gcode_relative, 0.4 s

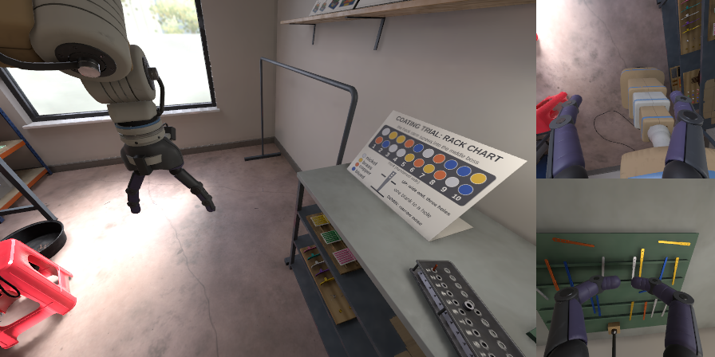R 119 -648 877, 10 1 -99, 97 23 10, 13, tips 0 -15 130, 0 15 131. L 400 177 1058, 0 0 -100, 0 -100 0, 126, tips 0 75 146, 0 -74 147. Base. Head -2 36. Camera 111 -5 1335, 81 -2 -59, -3 -100 0

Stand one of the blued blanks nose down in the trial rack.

T1 G91 G1 X-42.2 Y-55.7 Z-16.6 A-7.6 B3.0 C5.4 S13.1
